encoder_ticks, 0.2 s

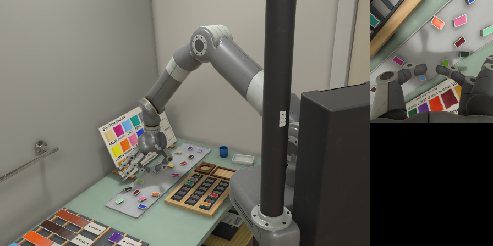R joints -23 53 6 85 -13 46 -76, 611 315 61, 0 9 -100, -2 100 9, 18, tips 0 -22 157, 30 125 157, 0 20 160, -30 125 156. Torso joints 772. Base. Camera -659 500 843, 88 -23 -41, -28 -96 -6
1781,2647,2120,3020,1900,2577,1187,18,0,-22,157,30,125,157,0,20,160,-30,125,156,772,0,0,2048

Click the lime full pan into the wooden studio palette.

1774,2718,2159,2912,1854,2632,1071,20,0,-22,158,30,124,157,0,21,160,-30,124,157,772,0,0,2048
